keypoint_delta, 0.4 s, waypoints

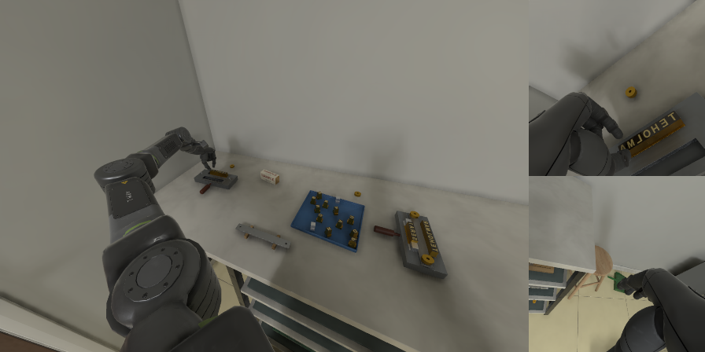R 457 260 -246, 0 100 0, 82 0 57, 96, tips 15 -12 123, 21 106 124, 4 106 125, -13 107 122, -28 104 102. L -289 438 733, 2 100 1, -39 1 -92, 7, tips 16 -31 124, 16 -62 125, 7 -45 63, -10 -42 56, -22 -42 51. Base. Head 56 32. Camera 502, -4 57 82, 100 7 0

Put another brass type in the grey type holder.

R501500500499500500499501500 L637490446489500497508500497t500502500i499498500m499502509r500502508l501502507 B500500500
